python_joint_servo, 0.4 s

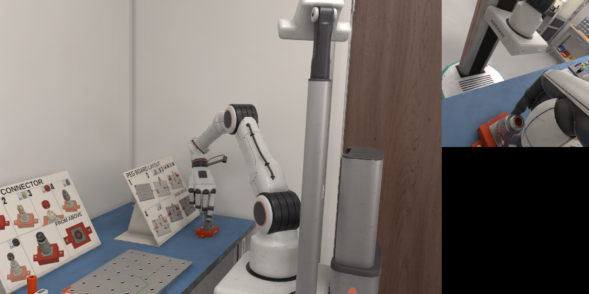R joints 44 40 77 -35 122 151, 427 -350 77, -2 -2 -100, -52 85 -1, 18, tips 21 39 176, 22 93 177, 9 64 89, -14 61 80, -31 59 72. Torso joints 505. Base. Camera -217 1196 614, 36 -92 -15, -93 -36 3
arm.servo_j([0.772, 0.694, 1.351, -0.606, 2.133, 2.643])
arm.gripper.move(0.018)
arm.move_thumb(0.021, 0.039, 0.176)
arm.move_index(0.022, 0.093, 0.177)
arm.move_middle(0.009, 0.064, 0.089)
arm.move_ring(-0.014, 0.061, 0.080)
arm.move_little(-0.031, 0.059, 0.072)
torso.move(0.505)
base.move(0.000, 0.000, 0.000)

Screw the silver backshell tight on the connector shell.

arm.servo_j([0.810, 0.677, 1.380, -0.489, 2.071, 2.765])
arm.gripper.move(0.004)
arm.move_thumb(0.023, 0.059, 0.171)
arm.move_index(0.024, 0.075, 0.172)
arm.move_ring(-0.014, 0.062, 0.079)
arm.move_little(-0.030, 0.059, 0.073)
